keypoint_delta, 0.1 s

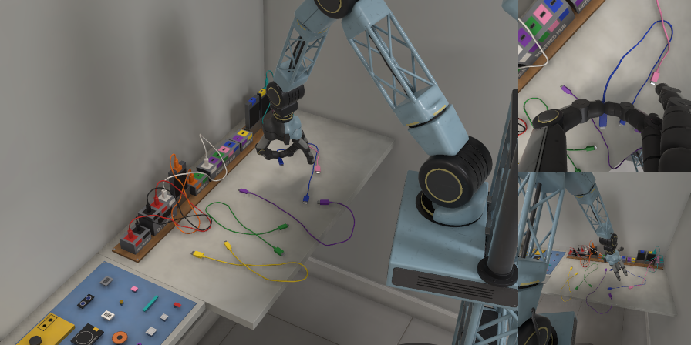R 40 1350 1827, -6 98 20, 97 1 23, 0, tips 0 -12 158, 30 95 177, 0 8 160, -30 95 176. Base. Camera 2290, -1 61 79, 100 2 0

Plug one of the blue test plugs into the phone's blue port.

R500496509450478532456483543t500517489i500500499m500473480r500500500 B500500500
